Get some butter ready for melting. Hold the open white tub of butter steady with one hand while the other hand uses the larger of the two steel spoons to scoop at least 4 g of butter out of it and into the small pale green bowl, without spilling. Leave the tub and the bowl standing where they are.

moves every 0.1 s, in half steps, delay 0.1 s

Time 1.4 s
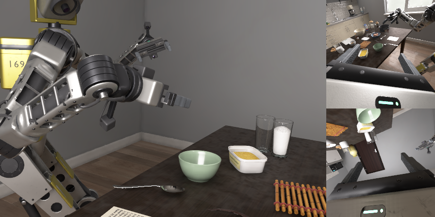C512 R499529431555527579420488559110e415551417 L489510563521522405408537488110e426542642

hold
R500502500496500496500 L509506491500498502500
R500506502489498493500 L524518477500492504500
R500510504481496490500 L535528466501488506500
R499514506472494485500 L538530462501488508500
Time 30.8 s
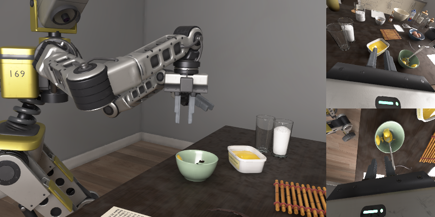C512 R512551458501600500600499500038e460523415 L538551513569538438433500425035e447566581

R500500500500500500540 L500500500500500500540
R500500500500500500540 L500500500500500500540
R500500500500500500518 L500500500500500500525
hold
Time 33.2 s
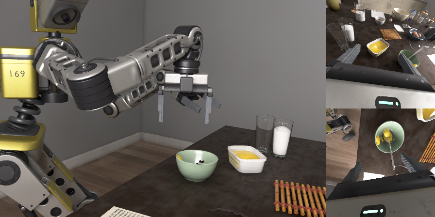C512 R512551458501600500600499500110e460523415 L538551513569538438433500425110e447566581

hold
hold
hold
hold
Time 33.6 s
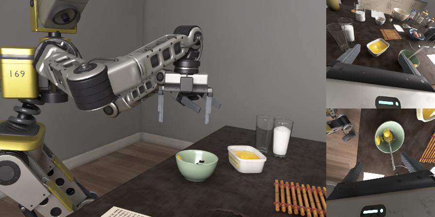C512 R512551458501600500600499500110e460523415 L538551513569538438433500425110e447566581

done
